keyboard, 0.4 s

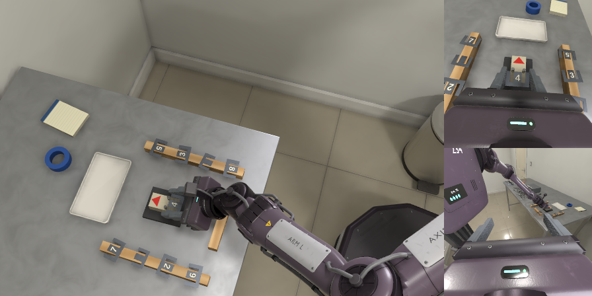R 525 632 633, -61 22 -76, -79 -5 61, 110. L -133 998 340, -77 61 21, 26 0 97, 47. Camera 1043, -1 90 44, 100 1 0

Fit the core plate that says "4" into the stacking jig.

L> a8 f2 w2 x10
